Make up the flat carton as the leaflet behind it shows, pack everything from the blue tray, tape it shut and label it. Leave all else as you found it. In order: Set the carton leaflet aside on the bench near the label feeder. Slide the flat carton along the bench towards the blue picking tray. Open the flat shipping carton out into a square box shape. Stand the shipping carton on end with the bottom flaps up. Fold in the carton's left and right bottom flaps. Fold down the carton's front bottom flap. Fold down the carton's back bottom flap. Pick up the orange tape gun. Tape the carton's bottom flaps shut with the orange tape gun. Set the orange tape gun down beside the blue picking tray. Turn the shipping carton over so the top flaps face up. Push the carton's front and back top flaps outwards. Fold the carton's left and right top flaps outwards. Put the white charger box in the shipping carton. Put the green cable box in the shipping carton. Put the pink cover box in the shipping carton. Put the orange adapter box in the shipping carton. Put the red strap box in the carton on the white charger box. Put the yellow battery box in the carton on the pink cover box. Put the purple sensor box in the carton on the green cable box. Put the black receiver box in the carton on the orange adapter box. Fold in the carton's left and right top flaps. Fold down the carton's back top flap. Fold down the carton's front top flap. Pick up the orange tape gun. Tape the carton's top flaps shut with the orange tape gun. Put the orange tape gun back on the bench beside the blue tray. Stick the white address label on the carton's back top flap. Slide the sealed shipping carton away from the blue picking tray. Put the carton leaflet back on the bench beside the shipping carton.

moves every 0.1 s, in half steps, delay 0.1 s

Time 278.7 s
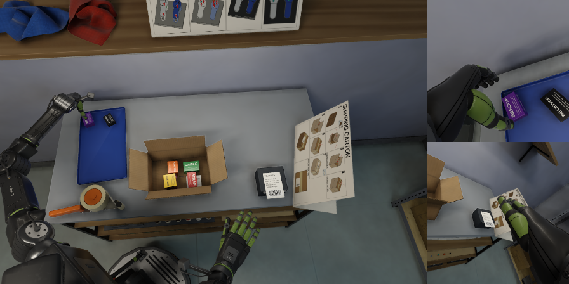C564 R518734278515595527547469583030t555604574i527644597m504654602r482645597l460622585e528722177 L349781433500600500541500409083t515503624i521404625m504404626r487404622l472403606e326730340

L502524498t500496501i500502501
L502552500t500499500i500501500
L502568500500498500500t500496500i500502500
L500570500t500491500i500504500m500502499
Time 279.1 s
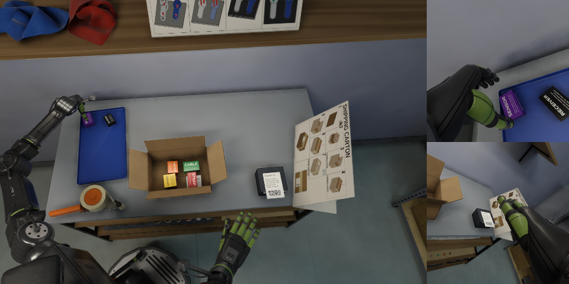C564 R518734278515595526547470583030t555604574i527644597m504654602r482645597l460622585e528722177 L349791434500600500541500409080t515500625i521406626m504405626r488404622l472404606e328734341

L502560498t500501500i500499500m500500499l500499500
L499546496
L499526496m500499500
hold
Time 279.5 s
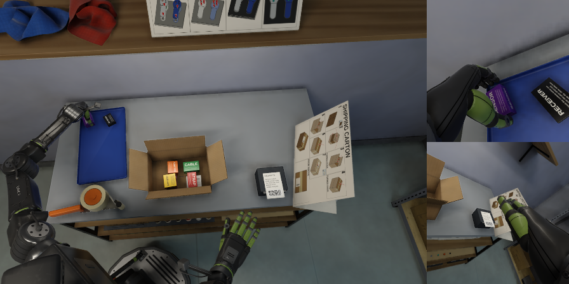C564 R518734278515595526547470583030t555604574i527644597m504654602r482645597l460622585e528722177 L349802434500600500541500409079t515500625i521405626m504405625r488405622l472403606e330738341

Ll500501501
hold
L500498498
Li500500499
